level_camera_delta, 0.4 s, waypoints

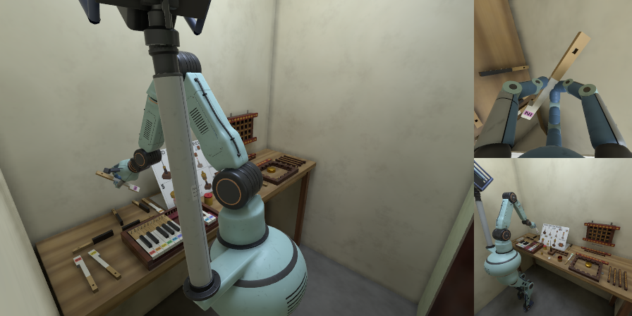R -509 450 876, -73 57 38, 1 -54 84, 7, tips 0 -17 146, 5 7 143, -5 7 143. Base. Camera 649, 0 37 93, 100 -1 0

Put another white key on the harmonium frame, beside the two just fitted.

R504497498500500501508t500525486i479484481m521483481 B423474500
